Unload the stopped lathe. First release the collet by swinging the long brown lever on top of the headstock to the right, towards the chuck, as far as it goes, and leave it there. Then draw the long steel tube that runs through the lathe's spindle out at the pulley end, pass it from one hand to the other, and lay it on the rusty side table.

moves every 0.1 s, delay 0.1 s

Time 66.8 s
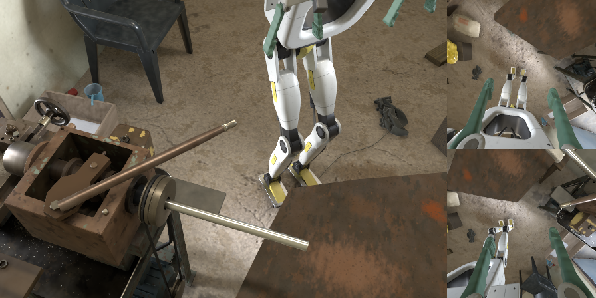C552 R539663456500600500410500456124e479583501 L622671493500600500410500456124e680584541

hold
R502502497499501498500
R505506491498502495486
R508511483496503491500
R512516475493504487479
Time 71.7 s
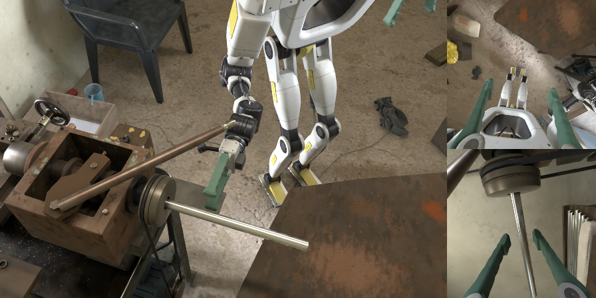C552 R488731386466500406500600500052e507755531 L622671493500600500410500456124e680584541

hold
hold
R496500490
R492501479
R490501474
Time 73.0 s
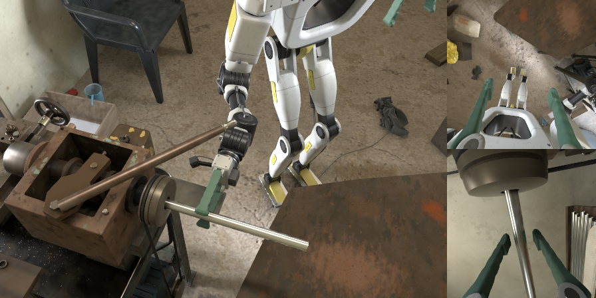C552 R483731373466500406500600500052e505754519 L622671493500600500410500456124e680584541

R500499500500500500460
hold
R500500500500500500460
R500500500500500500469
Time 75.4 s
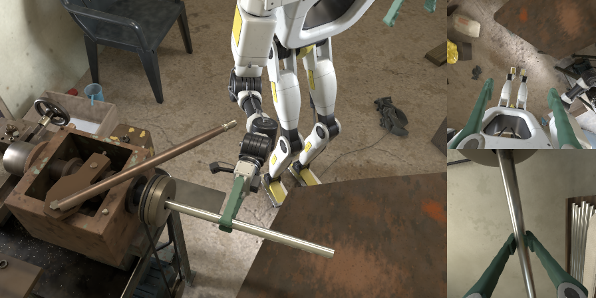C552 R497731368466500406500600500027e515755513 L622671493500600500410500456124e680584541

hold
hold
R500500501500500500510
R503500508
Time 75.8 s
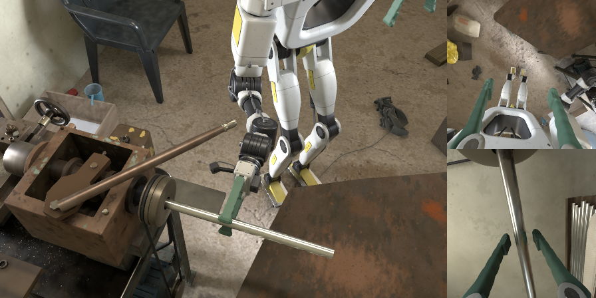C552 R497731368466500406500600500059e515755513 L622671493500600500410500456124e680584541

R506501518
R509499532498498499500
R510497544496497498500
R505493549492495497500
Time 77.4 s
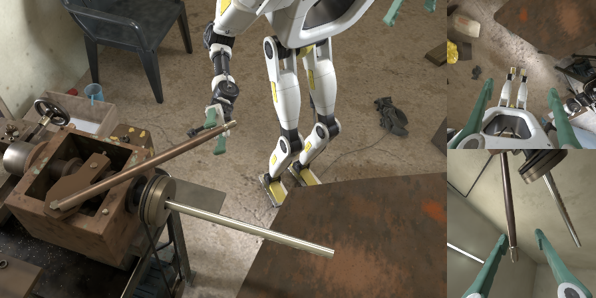C552 R490711425499443418534577446062e491743566 L622671494500600500410500456124e680584541

R496473478495498499500
R499480477
R500488484
R501494493
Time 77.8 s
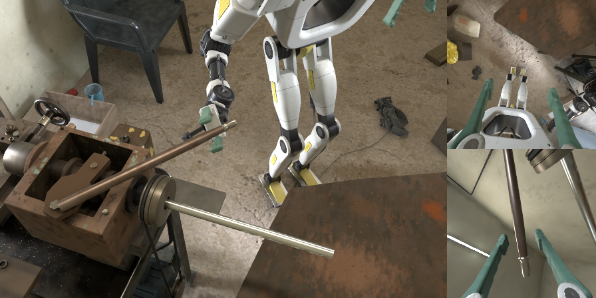C552 R489702417500439421535574443062e488746557 L622671493500600500410500456124e680584541

R501497498
hold
R500500500500500500460
R500501500500500500460
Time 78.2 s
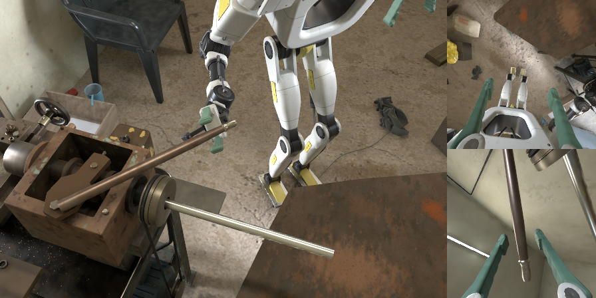C552 R489701416500439421535574443062e488746556 L622671493500600500410500456124e680584541

R500500500500500500460
R500500500
R500500500500500500460
R500500500500500500463
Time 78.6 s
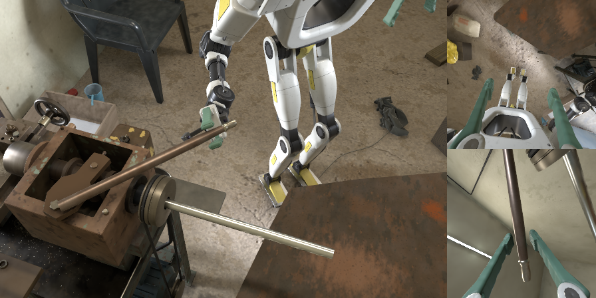C552 R489702416500439421535574443023e488746556 L622671493500600500410500456124e680584541

hold
hold
hold
hold
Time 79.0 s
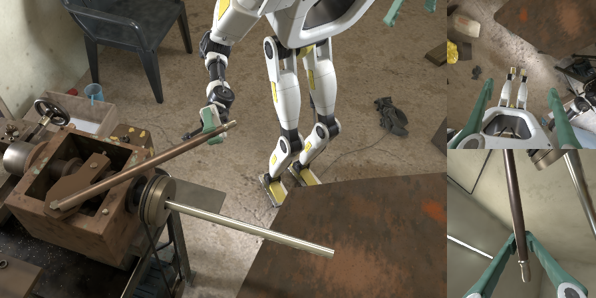C552 R489701416500439421535574443014e488746556 L622671493500600500410500456124e680584541

R497502504500499500500
R495502509500497500500
R491502515501495500500
R489502519501494500500
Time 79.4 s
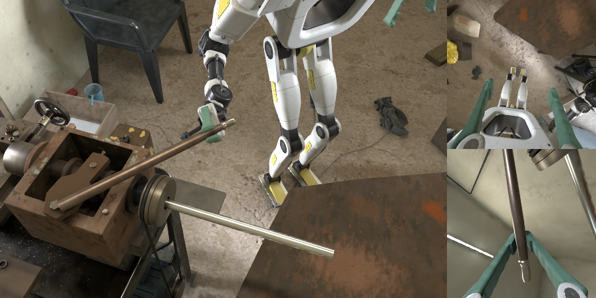C552 R488701419504439421538574445014e486744559 L622671493500600500410500456124e680584541

R487502522500494499500
R486502522500494499500
R486502521500494500500
R487502519500495500500
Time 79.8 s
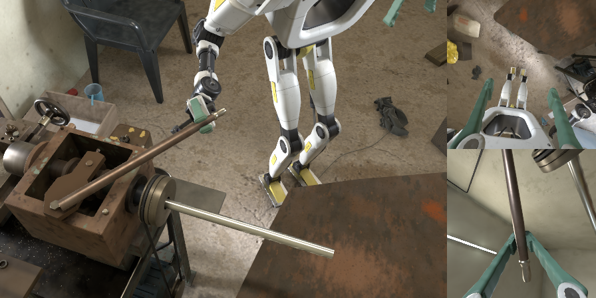C552 R482701428511439421543574449013e481738567 L622671493500600500410500456124e680584541

R491502514500496500500
R497502505501497500500
R497502505
hold
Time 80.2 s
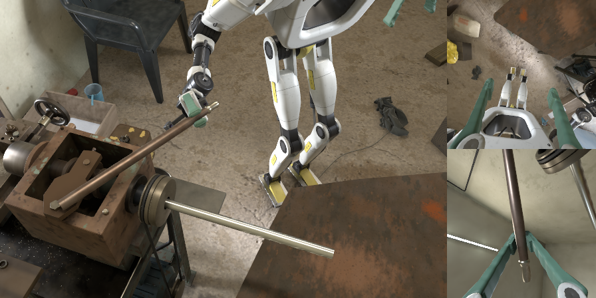C552 R480701431515439422545574450013e479735570 L622671493500600500410500456124e680584541

hold
hold
R499500501500500500500
hold
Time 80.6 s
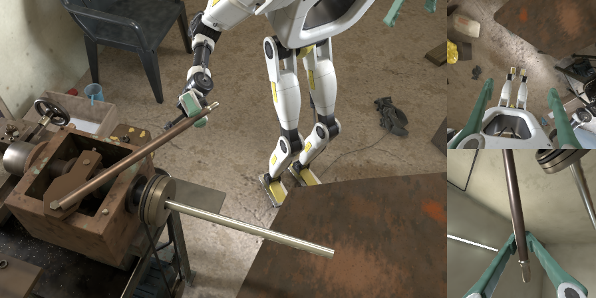C552 R480701431515439422545574450013e479736570 L622671493500600500410500456124e680584541

hold
hold
R500500500
hold
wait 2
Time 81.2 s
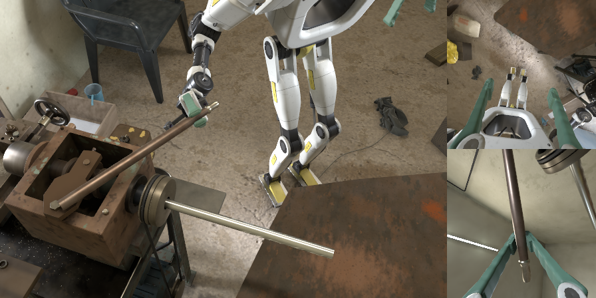C552 R480701431515439422545574450013e479736570 L622671493500600500410500456124e680584541

R500500500500500500540
R500500500500500500540
R500500500500500500540
R500500500500500500540
R500500500500500500532
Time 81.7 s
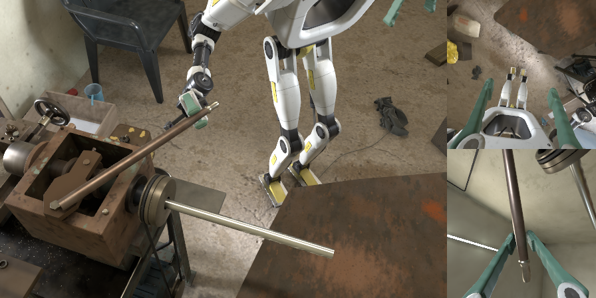C552 R480701431515439422545574450038e479736570 L622671493500600500410500456124e680584541

hold
hold
R498504506500500500496
R495511515
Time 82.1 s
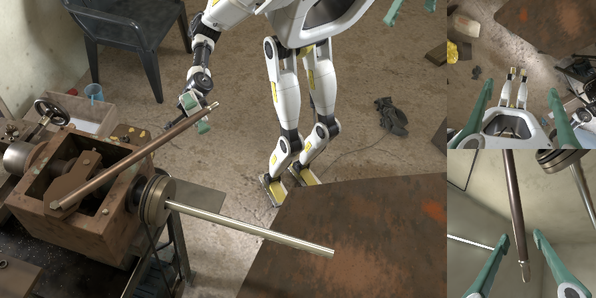C552 R480701431515439422545574450056e479736570 L622671493500600500410500456124e680584541

R494521521502501500500
R494530521505504502500
R496532508508507503500
R499526490511510505500
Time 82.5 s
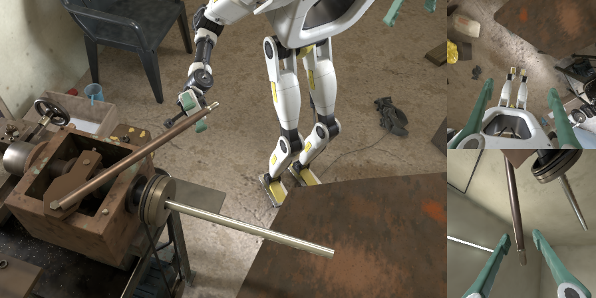C552 R477713439511445417540579453052e483733578 L622671494500600500410500456124e680584541

R502520475512511506500
R502516468513511506500
R502515467513511505500
R503514467513512505500
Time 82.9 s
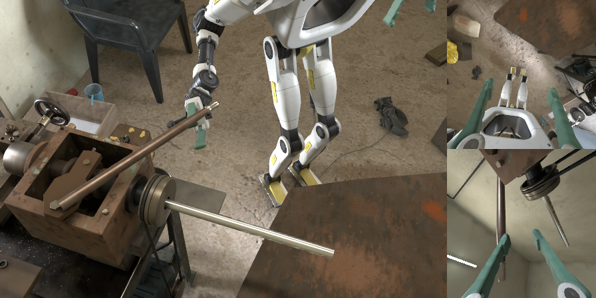C552 R478720426501461408527589463052e483735574 L622671493500600500410500456124e680584541

R503514468513512506500e500511479
R503514468513511506500
R501514467513511505500
R500513466513512505500
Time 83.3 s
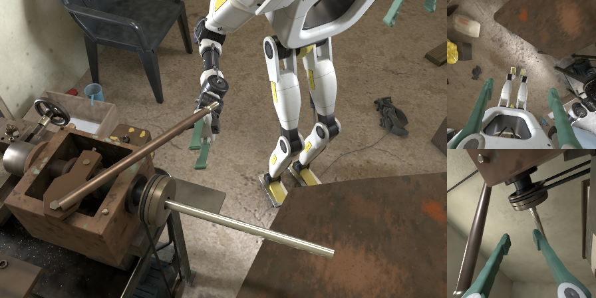C552 R479726412487478403514596476052e484741564 L622671493500600500410500456124e680584541

R499512464513512506500
R496510462513511506500
R491507459512510505500
R486504457510509504500
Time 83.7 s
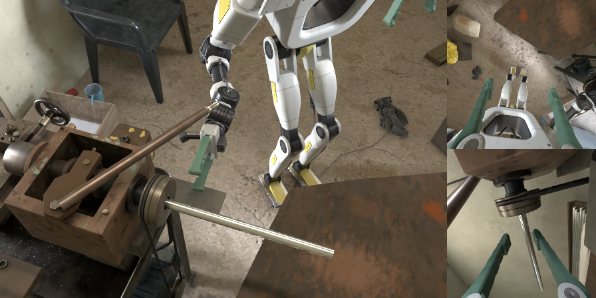C552 R478730399474492404504600491052e489747551 L622671493500600500410500456124e680584541

R486502460508507502500
R488500466
R491500476502501500500
R494500486
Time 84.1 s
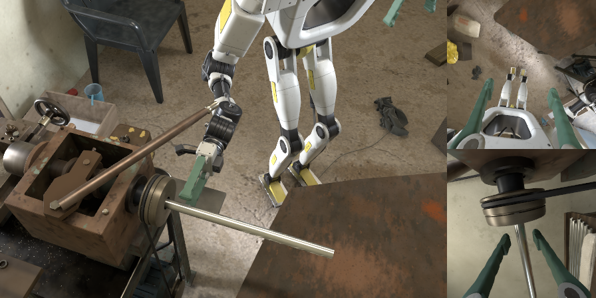C552 R472731382467500406500600500052e491750531 L622671493500600500410500456124e680584541

R497500494
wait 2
R500500500500500500460
R500500500500500500460
R500500500500500500460
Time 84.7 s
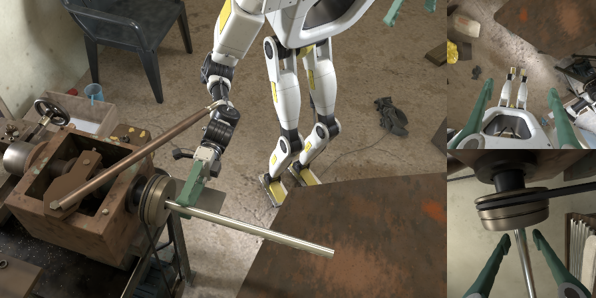C552 R471731380467500406500600500052e490750527 L622671493500600500410500456124e680584541

hold
R500500500500500500460
R500500500500500500471
hold
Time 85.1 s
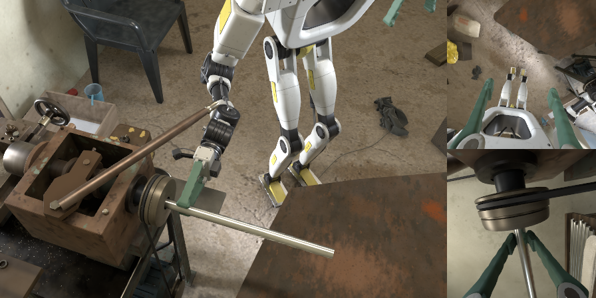C552 R471731380467500406500600500024e490750527 L622671493500600500410500456124e680584541

hold
hold
hold
R511501496e505502495
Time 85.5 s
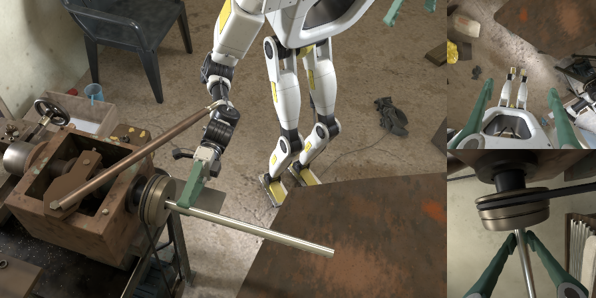C552 R471731380467500406500600500023e490750527 L622671493500600500410500456124e680584541

R522501492e513505490
R535501488e525508484
R543500485e531508481
R542500486
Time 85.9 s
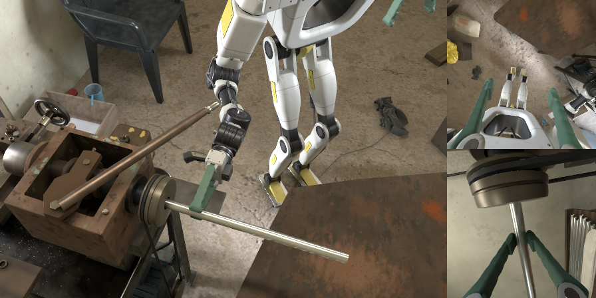C552 R484731375467500406499600500023e499752521 L622671493500600500410500456124e680584541

R533500488
R522500492
R514500495499500499517
R506499498
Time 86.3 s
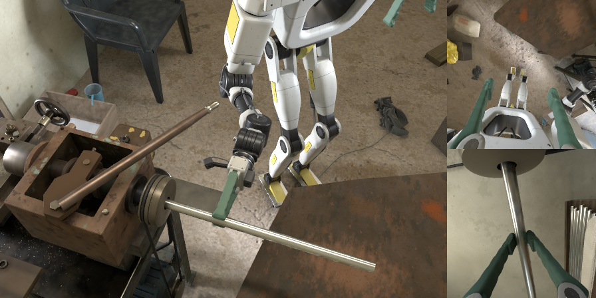C552 R494731371466500406499600500023e508754516 L622671493500600500410500456124e680584541

hold
hold
R498501501
R490501504
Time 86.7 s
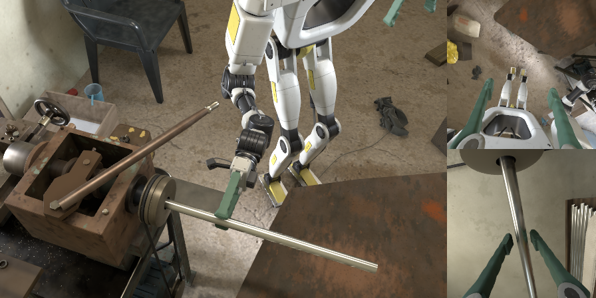C552 R494731371466500406500600500041e508754516 L622671493500600500410500456124e680584541

R480500507
R468500511
R460500514
R460499514
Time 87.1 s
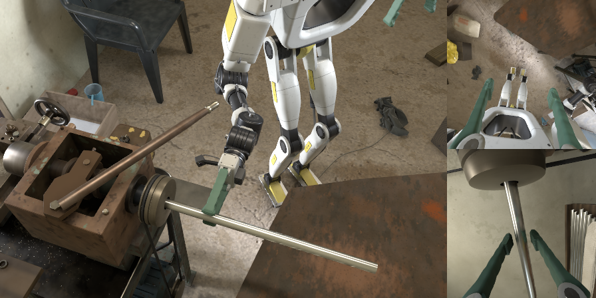C552 R482731376466500406500600500041e499752522 L622671493500600500410500456124e680584541

R466499512
R476500508e478493511
R485500505e484495507
R493500502e493498503
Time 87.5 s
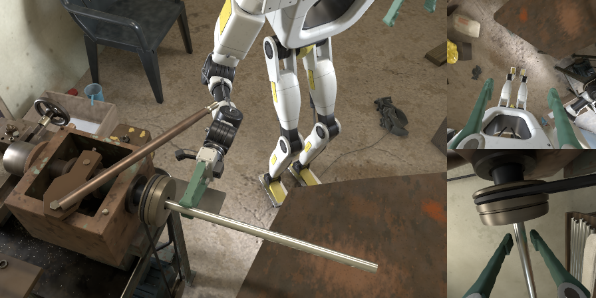C552 R471731380466500406500600500041e490750527 L622671493500600500410500456124e680584541

Re499500501
hold
hold
R500500500500500500460
hold
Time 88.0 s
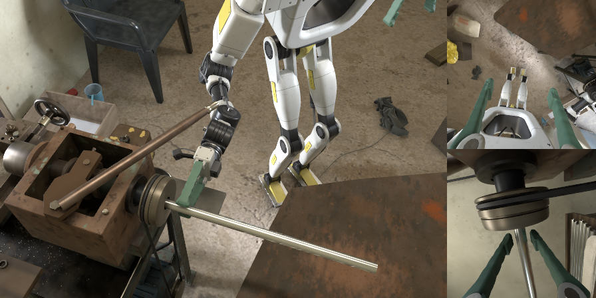C552 R471731380466500406500600500041e489750527 L622671493500600500410500456124e680584541

hold
hold
hold
hold
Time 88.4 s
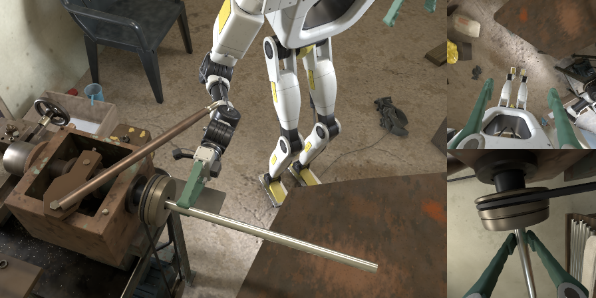C552 R471731380466500406500600500024e489750527 L622671493500600500410500456124e680584541

hold
hold
R504500499
R509500497
R518500494
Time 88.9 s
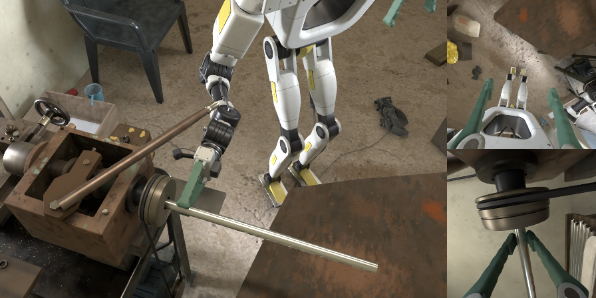C552 R472731379466500406499600500023e490750526 L622671493500600500410500456124e680584541

R526500491
R535500488
R541500486
R545500484
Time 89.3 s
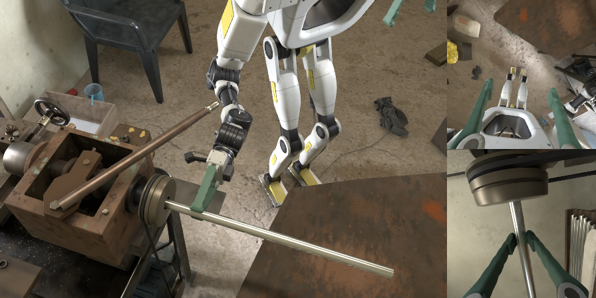C552 R484731375466500406499600500023e501753520 L622671493500600500410500456124e680584541

R547500484
R547499484500499499500
R547499484
R546498484
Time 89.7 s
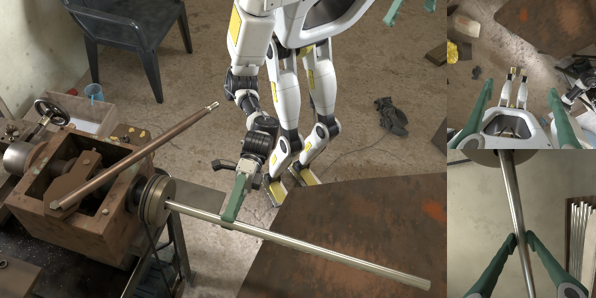C552 R503731368467500406499600501023e517755511 L622671493500600500410500456124e680584541

R546498484e534497480
R546498485e533495481
R546498485e534493481
R546498485e535492482
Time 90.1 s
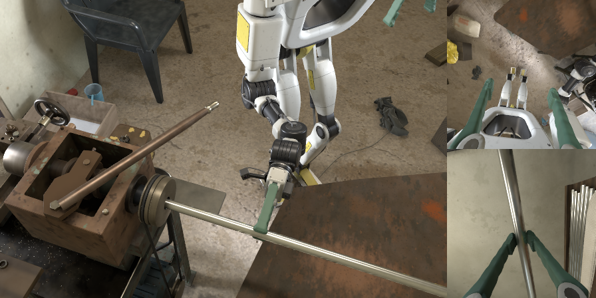C552 R523731361467500406499600501023e531753503 L622671493500600500410500456124e680584541

R546498485e534491482
R546498485
R545498485
R544499486 L501502499500499500500
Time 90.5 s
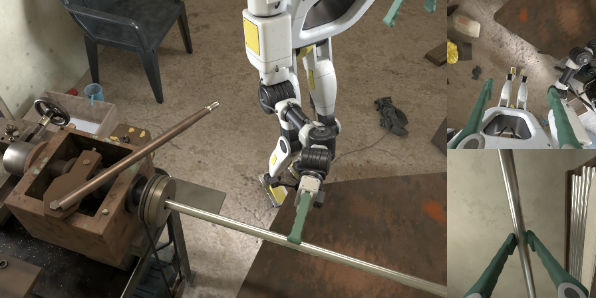C552 R542731354467500406499600500023e546748495 L622671493500600500410500456124e680584541

R541499487 L502504496499497501500
R537499490 L503509491498494501500
R533499494 L504513487497491501500
R530500499500498499500 L505517482496488502500
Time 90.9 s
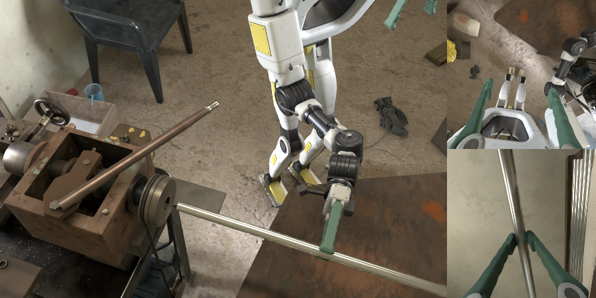C552 R557731349466500406499600500023e555743490 L622673491499600499412499452124e681585540

R527499504499497499500 L506520479495486502500
R523499510499496499500 L507522477495485502500
R521500516499496499500e501505512 L507522477495484502500
R520501521500496499500e498508517 L507522476495484503500
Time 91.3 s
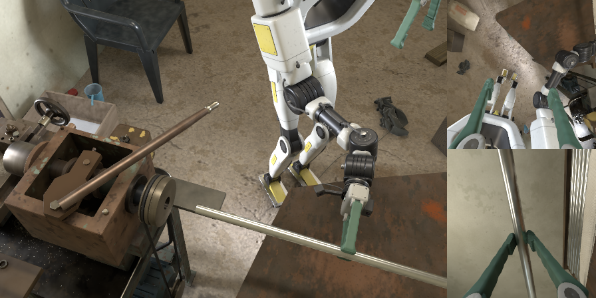C552 R570731351471500404499600500023e561742493 L625683481498600492425493434124e685593533

R520501525499495499500 L507522476494484503490
R522501529499494499500 L508523476494484502500
R525501532499493499500 L508522476494484502480
R528501535500493499500 L507522476495484502500
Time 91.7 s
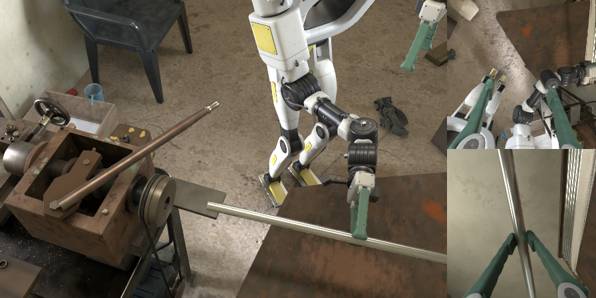C552 R579732362479500402499600500023e560747503 L629692470497599484443485419109e688600527

R529502537499493499500 L507523476495484502489
R530501537499492499500 L507523476494484502500
R529502537499492499500e492508526 L508522476494484502486
R529501536499492499500e485508517 L508522476494484502500
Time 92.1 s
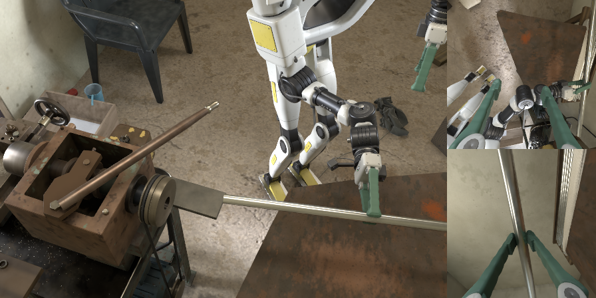C552 R590734376489500401499600501023e559750514 L631701461498597477462478410093e689605522

R527502534499493499500e482507509 L507521478495485502500
R517501521500496499500e484505498 L505513486496491501500
R506500507e486502489
Re488500484
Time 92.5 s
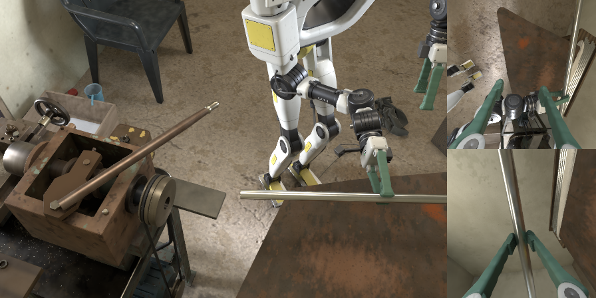C552 R601735389498500400499600500023e551753517 L634709452501596471481471406083e688612518

R504499505500499499500e490501491 L501503497499498501490
R515500520500496499500e490503501 L504513488498491502500
R526502533500493499500e489504507 L507520479496486502480
R529502537499492499500e491503510 L508522476495484502500
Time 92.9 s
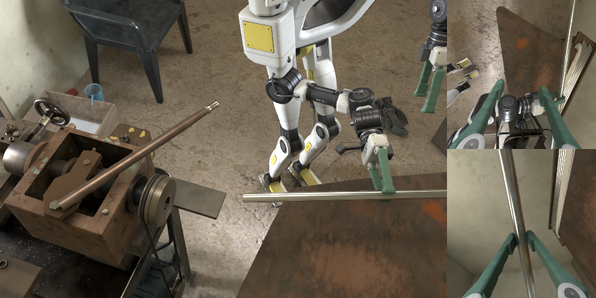C552 R605735395502501400499600501023e547754516 L635713448502595469490469405069e688616515

R529502536499492499500e492503509 L507522477495485502489
R528501535500492499500e495502510 L507520479495486502500
R526502533500493499500e499502513 L506518481495487502500
R523501530500494499500e500501514 L506514484496489501500
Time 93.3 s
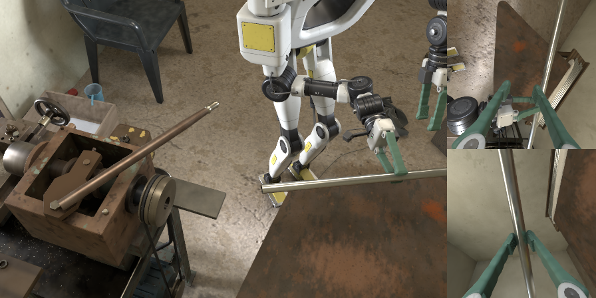C552 R618736410514500401499600500023e545755521 L638721439507593463512463408052e685623510

R520501526500495499500 L504511489497492501500
R517499521500495499500 L502506493498495500500
R514501518500496499500 L501504496498497500500e501507498
R511500515499497499500 L500501499499499500500e502506498
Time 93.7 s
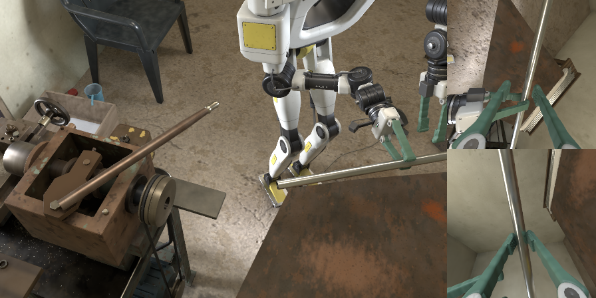C552 R626737420521501402499600500023e545755526 L640726434510592461522460411052e683627508

R509500512500498499500
R506499507500499499500
R503498504500499499500
L500500500
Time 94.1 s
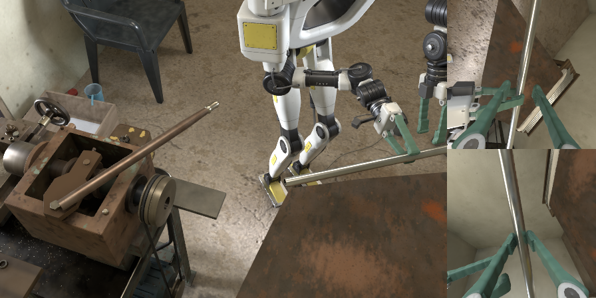C552 R629738424524500403499600500023e545756527 L640726434510591461522459411052e684628508

hold
R500499500
hold
hold
hold
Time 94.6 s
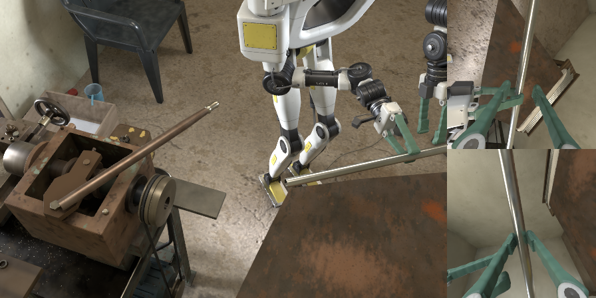C552 R629738425524500403499600500023e545756527 L640726434510591461522459411052e684628508

R500497501
hold
hold
hold
L501507497
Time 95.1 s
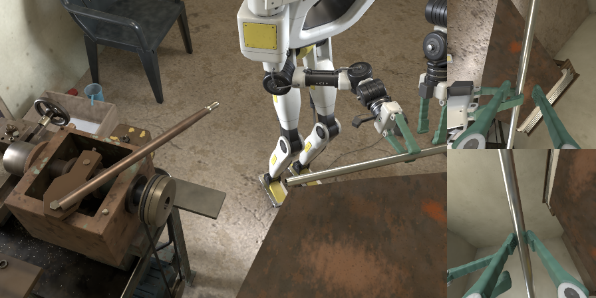C552 R629737425524500403499600500023e545756527 L640726434510591461522459411052e684628508

L501515494e503518495
L502523491500500501500e505529492
L503526489
L503524490
